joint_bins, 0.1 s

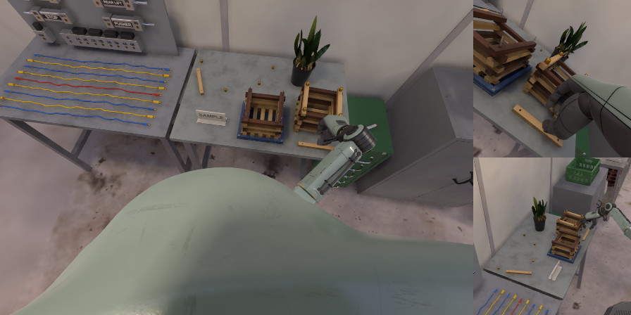R joints 58 20 85 28 -74 -43, 492 -456 95, 8 -2 -100, 96 -27 8, 28, tips 20 33 148, 31 80 150, 8 80 150, -14 48 80. Torso joints 779. Base. Camera 91 -12 878, 43 -8 -90, -19 -98 0

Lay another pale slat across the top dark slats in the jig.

127 127 124 126 133 130 61 128 128 128 128 128 128 128 128 128 128 128 128 128 128 128 128
